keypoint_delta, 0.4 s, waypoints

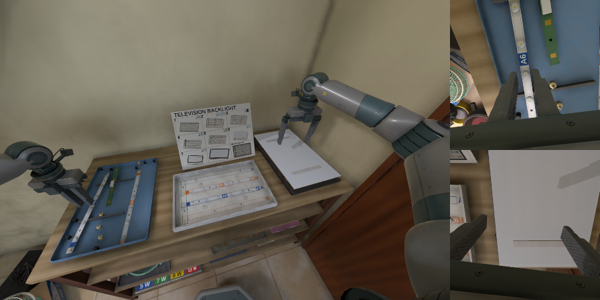R 328 437 571, 0 100 0, 99 0 14, 128. L -560 553 315, 0 100 0, 98 0 19, 25. Base. Camera 611, 0 66 75, 100 0 0

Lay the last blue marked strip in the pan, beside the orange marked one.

R500500500500499500500500500 L501531500500501498500501498 B500500500
